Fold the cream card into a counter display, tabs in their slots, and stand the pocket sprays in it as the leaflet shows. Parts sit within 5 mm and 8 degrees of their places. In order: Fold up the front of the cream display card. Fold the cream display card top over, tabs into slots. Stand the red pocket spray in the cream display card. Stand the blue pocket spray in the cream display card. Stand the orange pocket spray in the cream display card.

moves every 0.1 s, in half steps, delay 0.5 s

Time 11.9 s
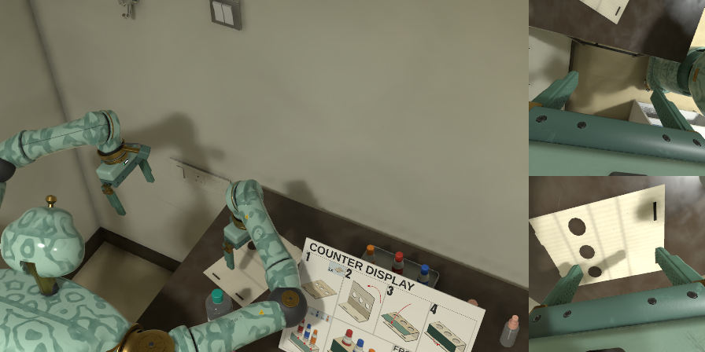C546 R475894554498600498428497430110e499856488 L408850567523597487452500412110e328821571

R500498498
R497496497
hold
R500498498
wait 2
R500520498
R502542498
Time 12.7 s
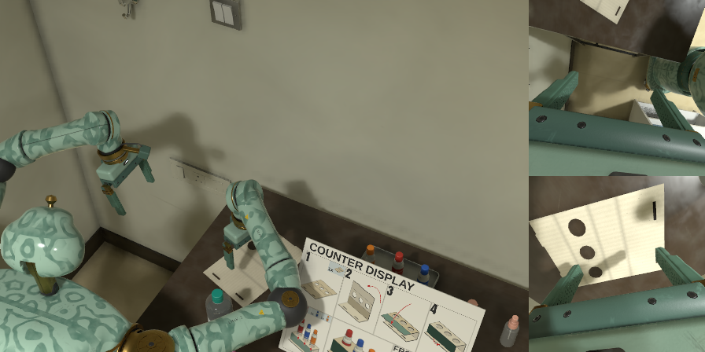C546 R475894553498600498428497430110e499856488 L408850567523597487452500413110e328821571

R502556500
R502556498
R500544498
R500530498
R500520498
R500514500
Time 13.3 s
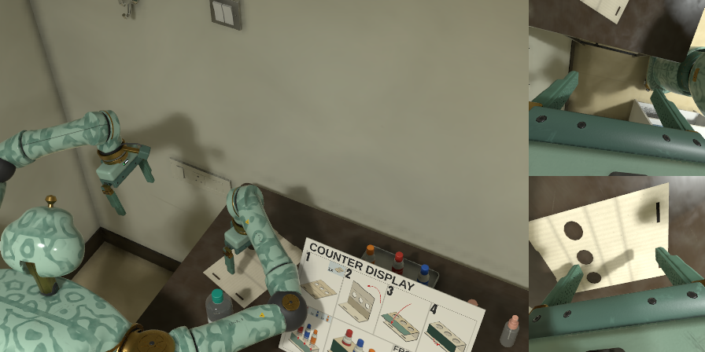C546 R475904553498600498428497430110e498861487 L408850567523597487452500413110e328821571

R500508500
R496508501500498500500
R483508506500496500500
R468508513500492500500
R457508518500490500500
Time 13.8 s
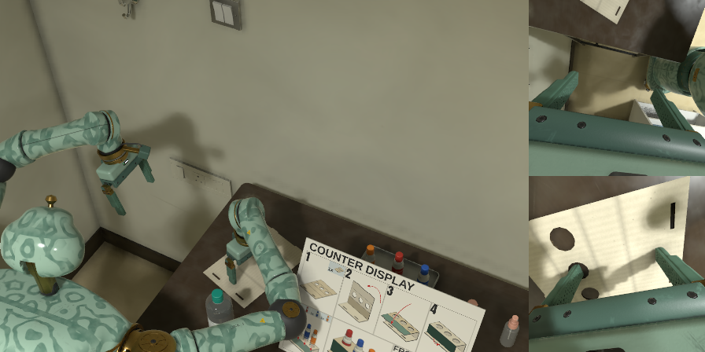C546 R475910553498600498428498430110e498865486 L407849567523597488452500413110e328821571

R457508518500490500500
R455508518500490502500
R454508516500490502500
R452508516500490502500
R454508516500490502500
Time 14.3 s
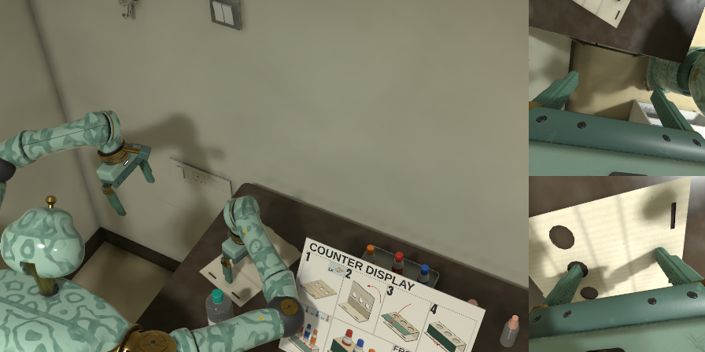C546 R469910556499600498432498427110e496865490 L408850567523597487452500413110e328821571

R456508516500490502500
R460508515500490502500
R473508508
R488508503
hold
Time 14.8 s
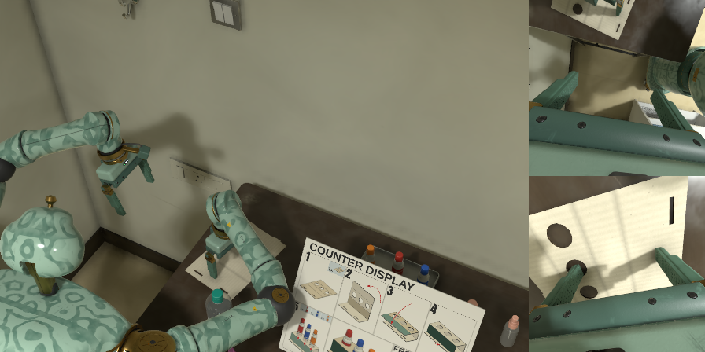C546 R459910560499600498437498423110e491866497 L408850567523597488452500413110e328821571

hold
R498508498500492500500
R499508496500484500500 L502502500
R501508496500482500500 L518518498
R503508495500484500500 L536538496
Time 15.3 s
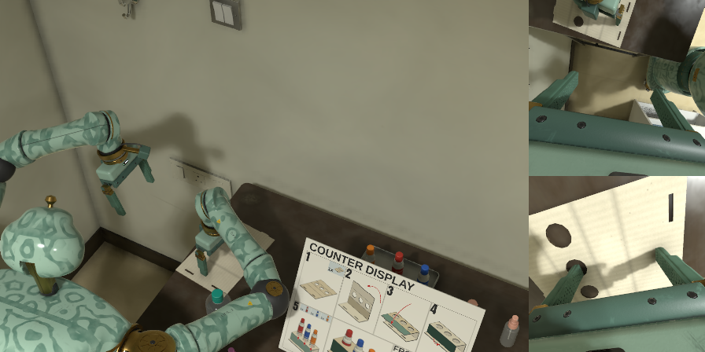C546 R454910562499600498440498420110e489866501 L408850567523597488452500413110e328821571

R503508497500488500500 L552556495
R502506500 L560566493
R502492502500496502500 L564570492
R508478509503498503470 L566570494
R525468531506498509500 L566570492
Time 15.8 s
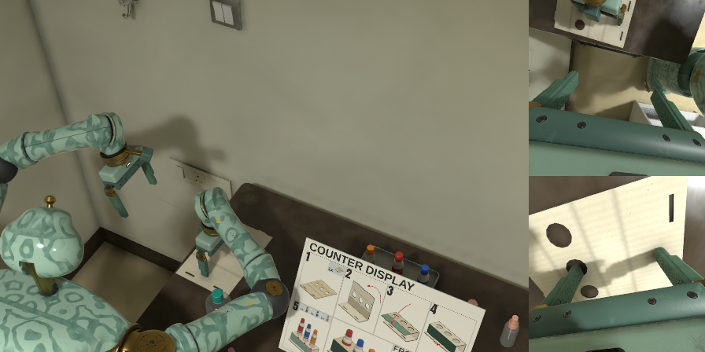C546 R454910561499600498448497415110e489865500 L411854566523597487451500413110e331824571

R543468556512498516460 L563570490
R552470573514500519469 L564570492
R558470578515500521460 L566572492502502498500
R558468578515500521468 L564570492
R557468576515500521479 L562568493
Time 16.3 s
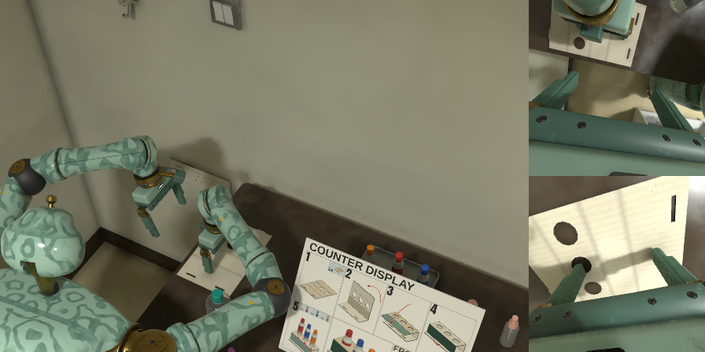C546 R457906564496600500450498413080e490863500 L429873564522597487451499413110e347835570

R546474564514500517500 L550554495
R534480546511500512500 L536540496
R518486525 L520520498
L506504499
hold
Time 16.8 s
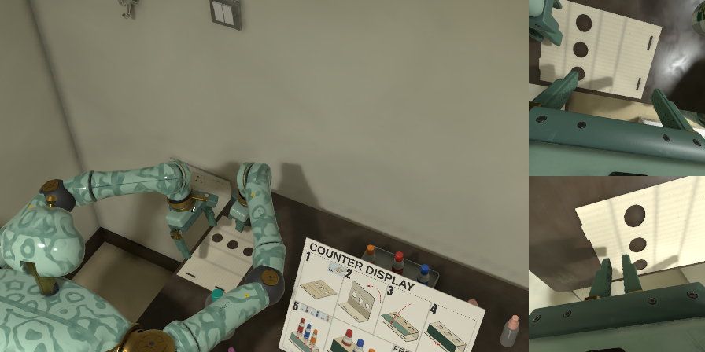C546 R475898587474596513451498413000e484858508 L448894562522597487450499413110e363847562

hold
hold
Re505492495
Re507478494
R500496500502500500500e507474494
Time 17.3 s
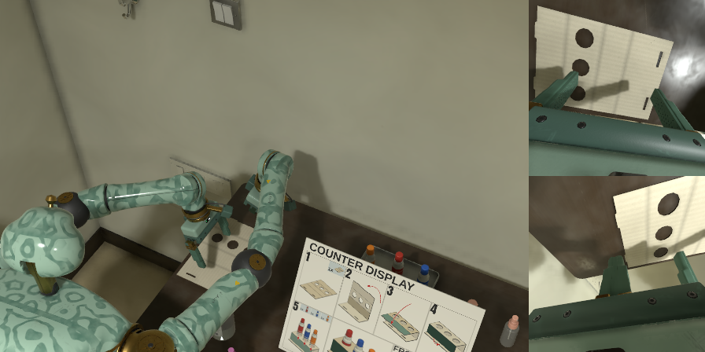C546 R478896591470594516451500413000e479854513 L452898562523597487450500413110e368850558

Re507476494
Re503476497
Re502474498
Re502472498
Re500474500
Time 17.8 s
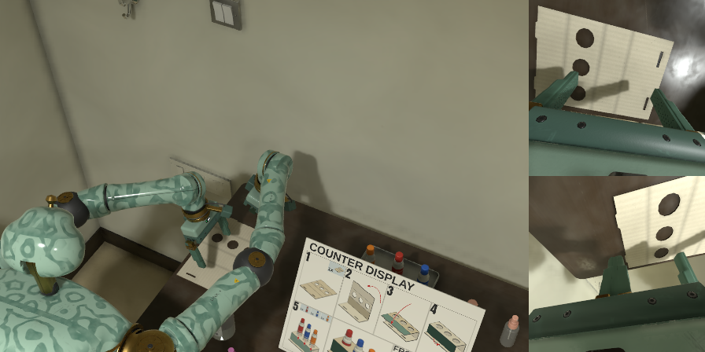C546 R478896592471594517451500413000e480850512 L452898562523597487451500413110e368850558

Re498478500
hold
hold
hold
R500524500 L494522501
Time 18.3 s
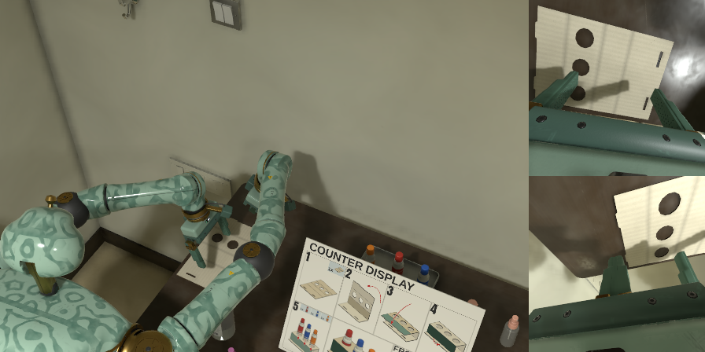C546 R478896591471594517451500413000e481843511 L452898562523597487451500413110e368850558

R498550502 L490544502498500502500
R499560504 L494550501
R498552500 L498542498500500500500
R498536498 L498528498
R500522498 L498520498
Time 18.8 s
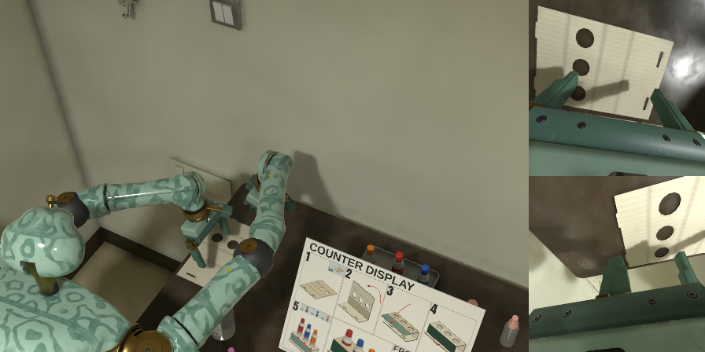C546 R478900591470594517451500413000e481843511 L451901562522597487451500413110e367851558

R500512500 L500512500
hold
hold
R499504496 L500516498
R496502491 L500518500
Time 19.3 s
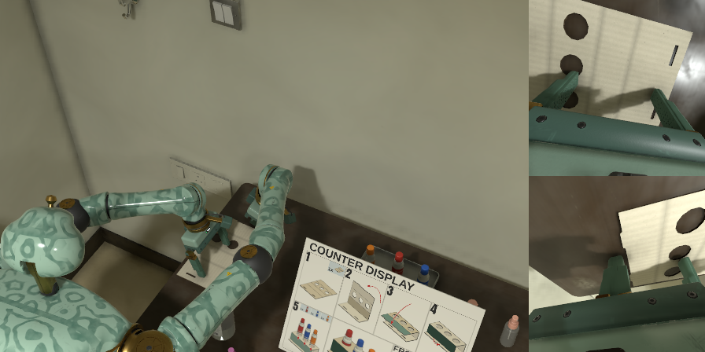C546 R478910592470594517451500413000e480850512 L450909562522597487451500413110e367857558

R493502487 L500520500
R494500489
R497496495
R497492495498500502500
R497486495
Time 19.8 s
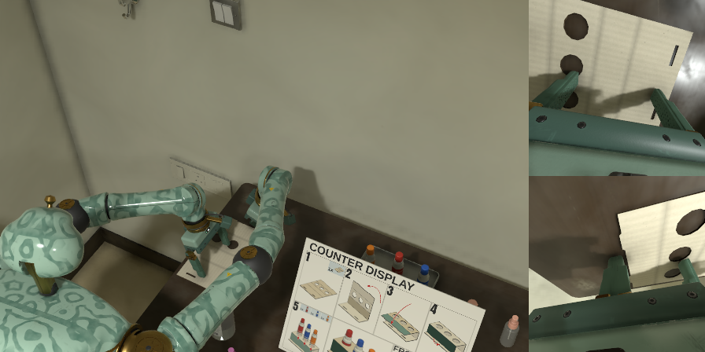C546 R477910591471594517451500413000e481849511 L450909562522597487451500413110e367857558

R496482491
R493474485
R490472484
R498484502
R509504521
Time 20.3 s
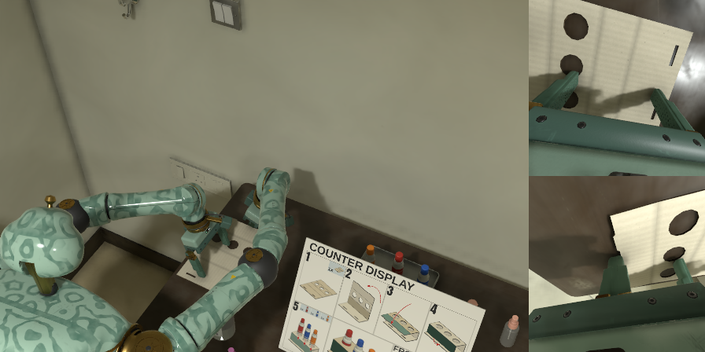C546 R477909590471594518451501413000e483848509 L450909562522597487450500413110e367857558

R508520519
R506528507 L500520500
R501524496
R493514487
R493498487
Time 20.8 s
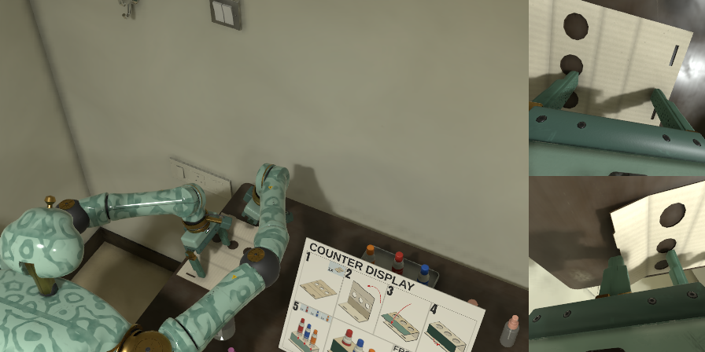C546 R477905590470594517451500413000e482847510 L450909562522597487450500413110e367857558

R496486491
R494482489
R491480486
R490478480
R486480474
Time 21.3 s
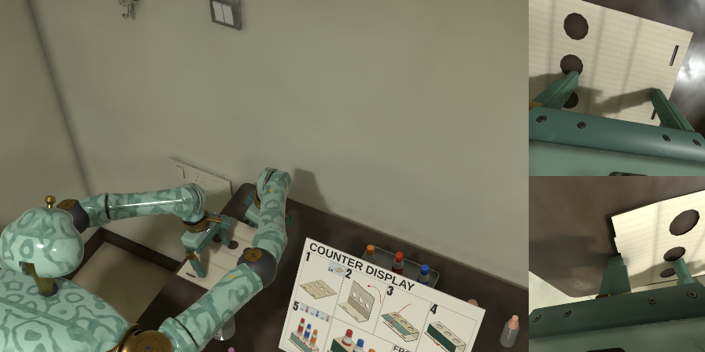C546 R476908590471594518451501413000e483849509 L450909562522597487450500413110e367857558

R483484467
R479490461
R479500460
R480506463
R486504472
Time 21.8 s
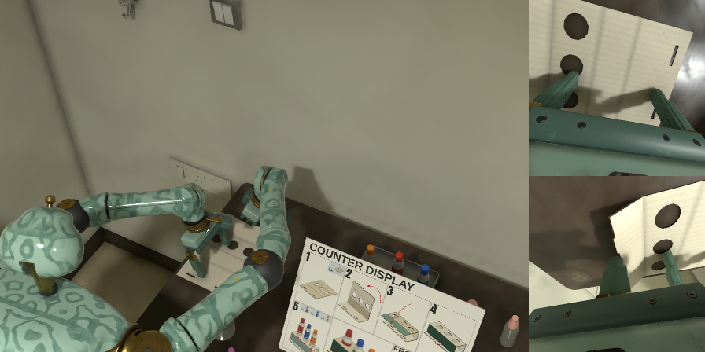C546 R475903587471594519450502413000e488845505 L450909562522597487450500413110e367857558

R489502480
hold
R500500498
R507500515
R517502531498500500513 L500518500
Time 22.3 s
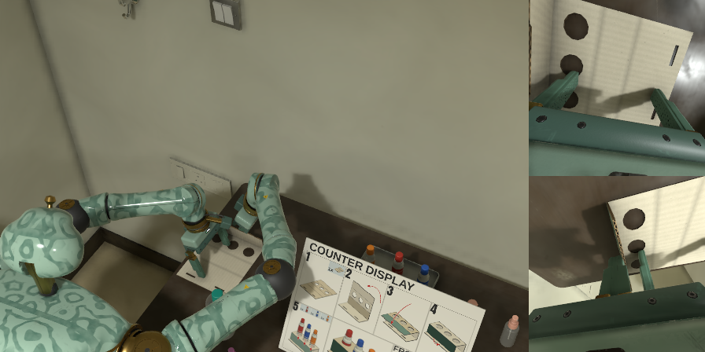C546 R470901578470594518450501413000e494843497 L450909562522597487450500413110e367857558

R524512546 L500506500
R527518549 L497490497
R518522535 L493478477e490480510
R507524515 L489468451
R503514503 L487472421
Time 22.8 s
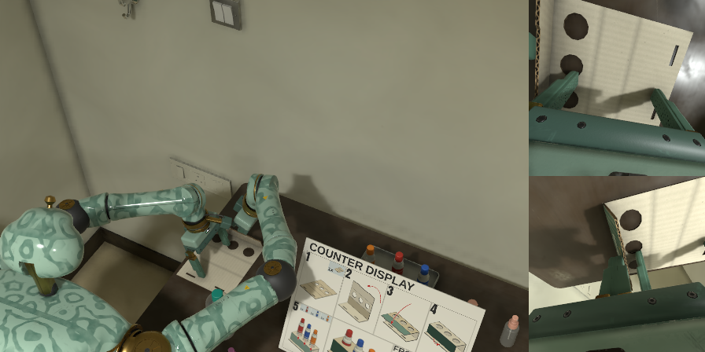C546 R471901580470594517451500413012e492843499 L450909562522597487450500413110e367857558

R500506502 L485482401
L481494394497500503500
L478502396495500503500
L480518418
L487530448497502503500
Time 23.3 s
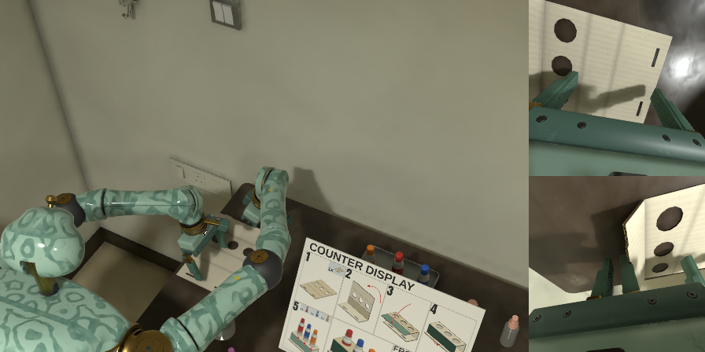C546 R476907588470594517451500413013e486847507 L448904552522597487451500413110e364853561

L492534473
L497530488
L499522496
L497524497
L497524497
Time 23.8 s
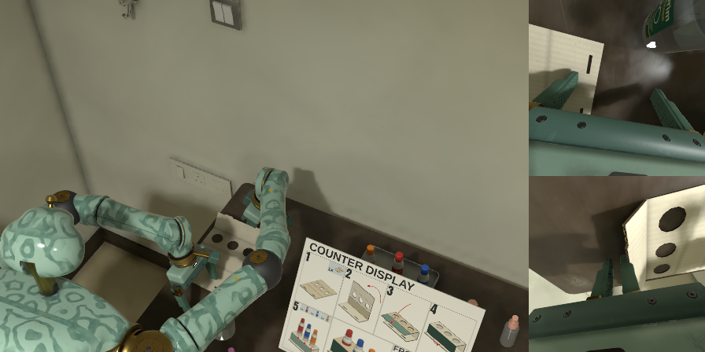C546 R475907588470594517451500413013e485847507 L444907529521597485451497413110e364853561

hold
hold
R492506481
R484510463500502500500
R484514463 L499522496491500506500
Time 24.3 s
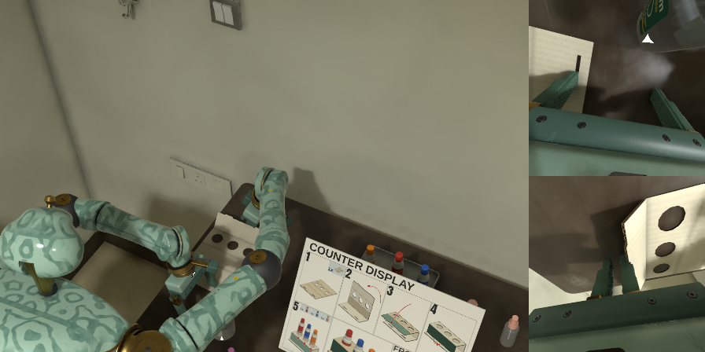C546 R475907588470594517451500413013e485847507 L443909528523597488451501413110e364855561

R490520473
R497520486
R501518494
R501510496
R501500496
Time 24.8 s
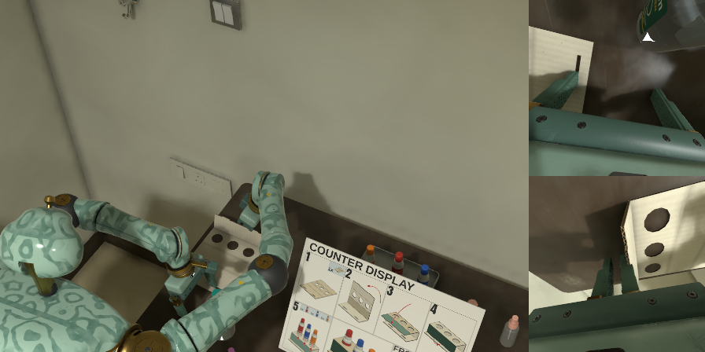C546 R472905582470594518450500414013e490846502 L443909528523597489451502413110e364855561

R501484494
R497464488e506474490
R493448479
R487438470
R481438459
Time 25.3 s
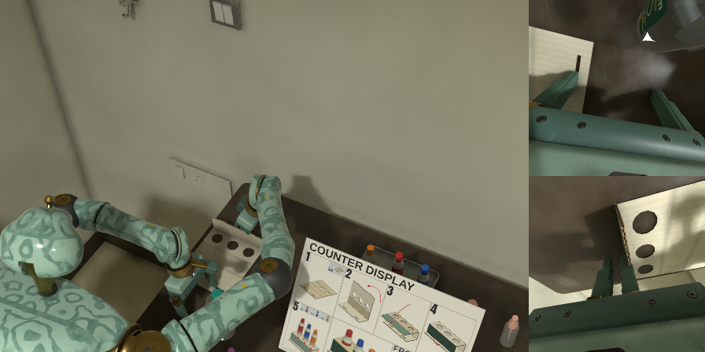C546 R471905581471594518449500414012e491846500 L443909528523597489451502413110e364855561

R475442448
R470452439
R468462435
R470478439
R472492445
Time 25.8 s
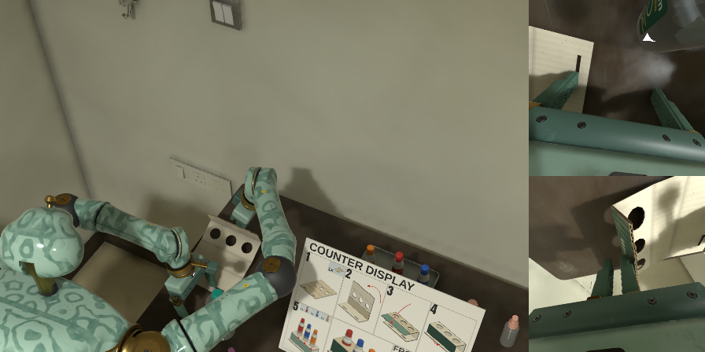C546 R468891576471594518449501414013e494837495 L443909528523597489451502413110e364855561

R478502456
R485506466
R492508483
hold
R502506500
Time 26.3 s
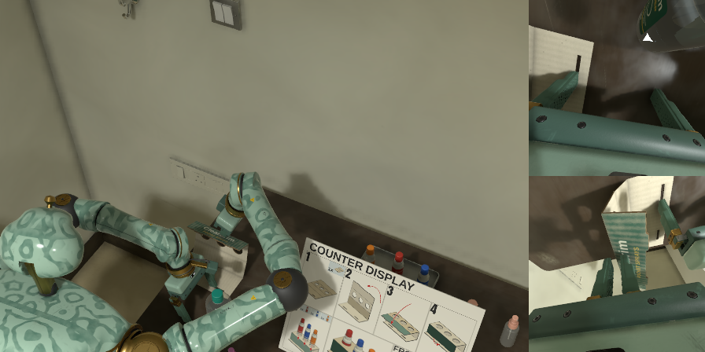C546 R459882560471594518449501414013e500833482 L443909528523597489451502413110e364855561

hold
hold
hold
L494506493493502504500
L487488488495502503500
